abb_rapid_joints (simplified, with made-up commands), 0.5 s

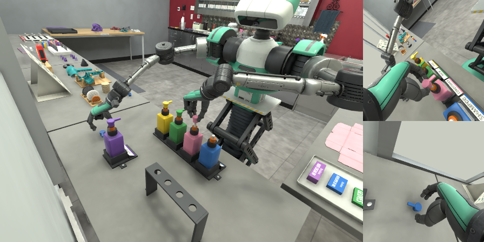R joints 84 42 -99 62 51 -52 73, 670 -360 50, 3 -1 -100, 84 -54 3, 50, tips 15 14 124, 24 79 126, 7 79 126, -10 40 66, -22 39 59. L joints 102 40 -97 101 123 -58 -50, 434 14 211, -1 -3 -100, 18 98 -3, 20, tips 15 -30 124, 24 -66 125, 6 -65 125, -10 -43 56, -22 -41 51. Torso joints 270. Base. Camera 901 392 561, -61 -59 -53, -73 68 8
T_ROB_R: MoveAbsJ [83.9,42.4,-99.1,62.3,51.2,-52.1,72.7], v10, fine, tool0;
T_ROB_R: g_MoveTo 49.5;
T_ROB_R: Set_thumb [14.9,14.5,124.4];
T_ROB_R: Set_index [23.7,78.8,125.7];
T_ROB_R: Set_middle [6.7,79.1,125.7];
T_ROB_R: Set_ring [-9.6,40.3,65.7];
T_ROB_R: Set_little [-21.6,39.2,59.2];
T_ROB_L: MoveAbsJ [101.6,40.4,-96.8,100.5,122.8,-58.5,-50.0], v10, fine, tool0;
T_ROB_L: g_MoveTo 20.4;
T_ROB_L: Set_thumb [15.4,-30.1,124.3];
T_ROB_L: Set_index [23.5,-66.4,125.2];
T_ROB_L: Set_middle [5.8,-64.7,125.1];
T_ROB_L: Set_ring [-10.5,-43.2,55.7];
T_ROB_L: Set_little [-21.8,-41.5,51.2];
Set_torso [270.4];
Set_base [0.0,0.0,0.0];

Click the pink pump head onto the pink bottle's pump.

T_ROB_R: g_MoveTo 49.6;
T_ROB_R: Set_thumb [15.5,14.5,124.4];
T_ROB_R: Set_index [23.7,79.0,125.7];
T_ROB_R: Set_ring [-9.6,40.1,65.5];
T_ROB_R: Set_little [-21.4,39.5,58.8];
T_ROB_L: MoveAbsJ [100.7,41.2,-97.0,101.1,122.0,-57.2,-50.4], v20, fine, tool0;
T_ROB_L: g_MoveTo 5.6;
T_ROB_L: Set_thumb [16.4,-44.6,120.0];
T_ROB_L: Set_index [22.6,-59.9,123.5];
T_ROB_L: Set_middle [5.6,-57.5,122.4];
T_ROB_L: Set_ring [-10.7,-43.5,55.4];
T_ROB_L: Set_little [-21.4,-41.4,51.1];
Set_base [-0.1,0.0,0.0];
